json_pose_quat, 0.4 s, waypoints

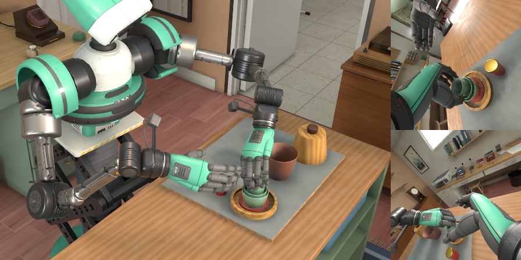R 552 -69 1090, -1 94 -34, 100 1 1, 94, tips 15 -8 124, 21 101 126, 4 101 126, -12 102 122, -28 101 104. L 577 61 977, 28 1 -96, -20 98 -5, 44, tips 15 -17 124, 21 -76 125, 4 -76 126, -12 -69 122, -28 -71 109. Base. Camera 1216 -888 1877, -56 62 -55, 73 69 3
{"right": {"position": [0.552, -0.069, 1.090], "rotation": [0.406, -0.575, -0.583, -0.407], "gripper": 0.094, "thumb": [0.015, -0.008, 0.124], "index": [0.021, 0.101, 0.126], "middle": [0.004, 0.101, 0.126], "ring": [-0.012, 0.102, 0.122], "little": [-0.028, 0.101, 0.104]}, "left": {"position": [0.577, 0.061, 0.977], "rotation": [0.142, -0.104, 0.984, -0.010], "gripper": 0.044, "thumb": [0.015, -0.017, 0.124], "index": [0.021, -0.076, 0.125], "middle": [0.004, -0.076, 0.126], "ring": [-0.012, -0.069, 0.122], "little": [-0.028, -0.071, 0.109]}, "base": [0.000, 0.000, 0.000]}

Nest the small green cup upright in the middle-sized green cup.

{"right": {"gripper": 0.096, "thumb": [0.015, -0.010, 0.124], "index": [0.021, 0.103, 0.125], "middle": [0.004, 0.103, 0.126], "ring": [-0.012, 0.104, 0.122], "little": [-0.028, 0.103, 0.103]}, "left": {"position": [0.577, 0.062, 0.962], "gripper": 0.029, "thumb": [0.015, -0.032, 0.122], "index": [0.020, -0.067, 0.124], "middle": [0.004, -0.071, 0.125], "little": [-0.028, -0.072, 0.109]}}
